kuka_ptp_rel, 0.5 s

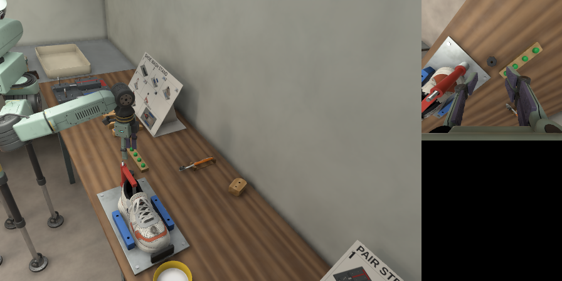R joints 77 104 -74 100 -74 101 -141, 669 -205 143, 3 -1 -100, 22 98 0, 56. Torso joints 605. Base. Camera 826 -1104 916, 14 78 -61, 99 -8 13

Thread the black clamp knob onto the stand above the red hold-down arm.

PTP_REL {A1 -0.13, A2 -4.35, A3 -4.32, A4 1.90, A5 -3.70, A6 -2.32, A7 -5.56}
